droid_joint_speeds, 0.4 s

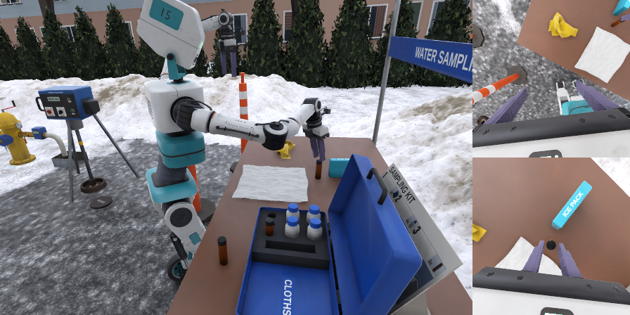R joints 73 37 -66 74 -114 87 -148, 623 -271 117, 24 0 -97, 0 -100 0, 37. L joints 157 33 -125 87 142 -104 42, 386 213 465, 0 0 -100, 0 -100 0, 128. Torso joints 389. Base. Camera -165 -1213 667, 34 85 -42, 92 -39 -5

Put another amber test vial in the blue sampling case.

[-0.09, -0.02, -0.04, -0.05, -0.04, -0.12, -0.01, 0.71, 0.00, 0.00, 0.00, 0.00, 0.00, 0.00, 0.00, 0.00, 0.000, 0.000, 0.000, 0.000]
